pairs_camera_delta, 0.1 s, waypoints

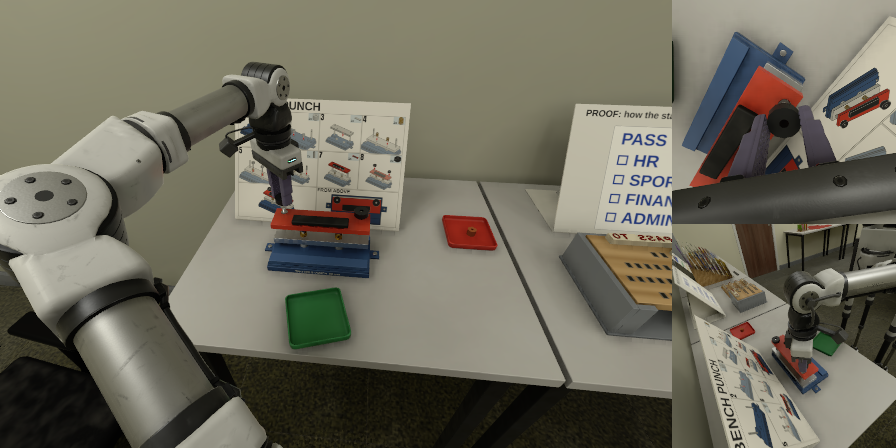R -115 -61 665, 1 76 65, -66 -49 58, 30. Base. Head 5 40. Camera 516, 0 -77 -64

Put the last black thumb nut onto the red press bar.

position x=+0 y=+10 z=+8 grip=-6 | base forward=+0 left=+0 turn_left=+0.0 | head pan=-0.9 tilt=+0.1
